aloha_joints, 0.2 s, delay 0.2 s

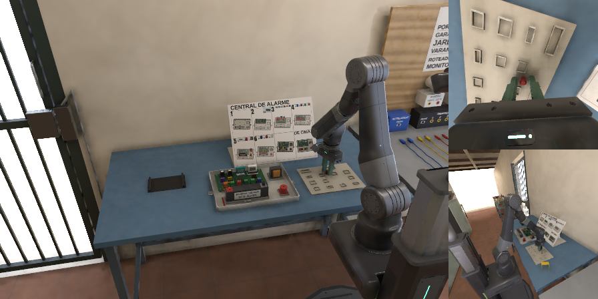R joints -13 33 108 0 39 84, 444 22 845, 0 0 -100, 94 33 0, 26. Torso joints 410. Base. Camera -752 668 1771, 84 -12 -53, -17 -99 -3
[-0.228, 0.568, 1.891, -0.004, 0.680, 1.464, 0.23, 0.410, 0.000, 0.000, 0.000]

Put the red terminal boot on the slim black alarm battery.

[-0.228, 0.569, 1.892, -0.004, 0.679, 1.465, 0.00, 0.410, 0.000, 0.000, 0.000]
